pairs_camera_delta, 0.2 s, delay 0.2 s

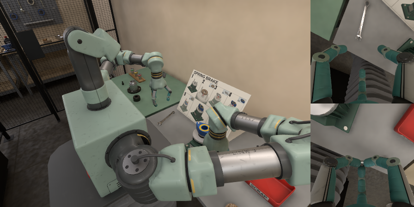R 239 234 712, 10 81 57, 48 46 -75, 8, tips 0 -12 132, 11 6 132, -10 4 132. L 25 -22 1015, 10 82 57, 99 -12 -1, 81, tips 0 49 147, 42 -24 147, -42 -24 147. Base. Camera 758, -10 -82 -57

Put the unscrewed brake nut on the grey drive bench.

R: position x=+10 y=+82 z=+40 rotation rx=+3.0 ry=+25.6 rz=+17.7 grip=-8 thumb thumb_x=+0 thumb_y=+6 thumb_z=-4 index index_x=-9 index_y=-4 index_z=-6 middle middle_x=+9 middle_y=-7 middle_z=-8 | L: position x=+0 y=+0 z=+1 grip=+1 thumb thumb_x=+0 thumb_y=+0 thumb_z=+0 index index_x=+0 index_y=+0 index_z=+0 middle middle_x=+0 middle_y=+0 middle_z=+0 | base forward=+0 left=+0 turn_left=+0.0
